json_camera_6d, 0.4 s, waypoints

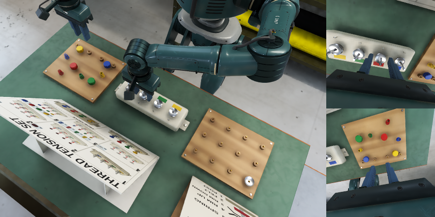R -280 -258 736, -3 43 90, -85 -48 20, 30. L -69 -50 732, -2 43 90, -85 -48 21, 42. Base. Camera 706, 3 -44 -90
{"right": {"position": [-0.280, -0.258, 0.736], "rotation": [-0.522, 0.762, -0.384, -0.853, -0.481, 0.204], "gripper": 0.030}, "left": {"position": [-0.069, -0.050, 0.732], "rotation": [-0.524, 0.765, -0.374, -0.851, -0.482, 0.207], "gripper": 0.042}, "base": [0.000, 0.000, 0.000]}

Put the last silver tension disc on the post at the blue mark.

{"right": {"position": [-0.279, -0.259, 0.736], "rotation": [-0.530, 0.757, -0.382, -0.848, -0.487, 0.210], "gripper": 0.030}, "left": {"position": [-0.033, -0.040, 0.685], "rotation": [-0.519, 0.768, -0.375, -0.854, -0.480, 0.200], "gripper": 0.042}, "base": [0.000, 0.000, 0.000]}
